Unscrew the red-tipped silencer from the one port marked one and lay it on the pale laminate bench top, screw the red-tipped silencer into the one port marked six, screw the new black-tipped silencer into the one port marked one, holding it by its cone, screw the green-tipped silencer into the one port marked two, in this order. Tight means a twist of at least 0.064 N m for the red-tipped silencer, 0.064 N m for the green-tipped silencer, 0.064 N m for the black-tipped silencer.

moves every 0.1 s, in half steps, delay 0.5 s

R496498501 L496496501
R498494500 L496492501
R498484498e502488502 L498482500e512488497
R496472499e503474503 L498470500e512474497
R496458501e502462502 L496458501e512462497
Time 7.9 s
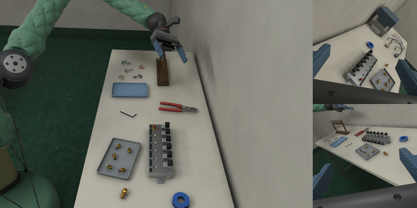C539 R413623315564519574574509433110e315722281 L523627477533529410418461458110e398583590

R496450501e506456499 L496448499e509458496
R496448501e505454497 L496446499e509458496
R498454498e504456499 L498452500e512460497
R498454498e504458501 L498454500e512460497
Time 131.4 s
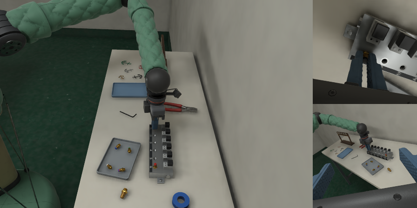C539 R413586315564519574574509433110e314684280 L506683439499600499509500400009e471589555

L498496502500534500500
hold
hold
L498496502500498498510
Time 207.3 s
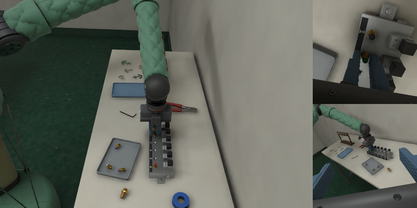C539 R413586315564519574574509433110e314684280 L506683429500600500599500514016e477569538

L498496500500396498500
L498496500500394498500
L498494500498392500500
L496496501498394500500
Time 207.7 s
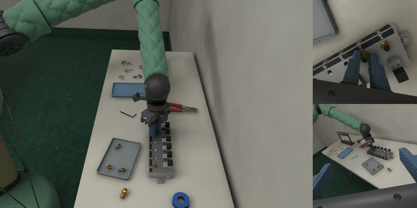C539 R413586315564519574574509433110e314684280 L507683430500600500559500581016e477567537

L497496503500394500500
L498496500500394500500
L498496500500392500500
L496496501500424500500
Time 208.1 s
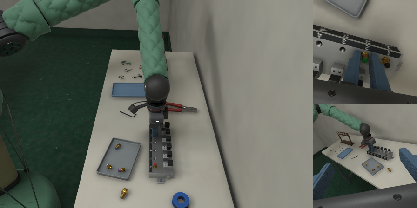C539 R413586315564519574574509433110e314684280 L507683429501600500483500599016e477564535

L498494500500466498500
L498496500
L496496501500500500500
hold
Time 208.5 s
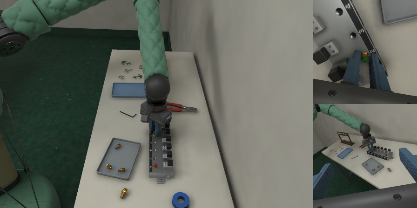C539 R413586315564519574574509433110e314684280 L507683429500600500417500555016e477561533

L498496500500502500484
hold
L498496500500500500500
L498496500500508500500
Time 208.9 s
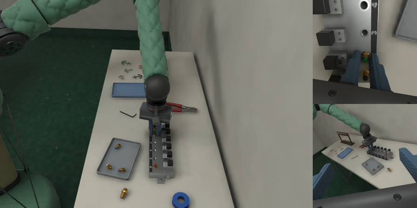C539 R413586315564519574574509433110e314684280 L507683429501600500403501523016e477559532

L498496500500522500500
L498496500500542500500
L498496502500564500500
L498496502500582500500
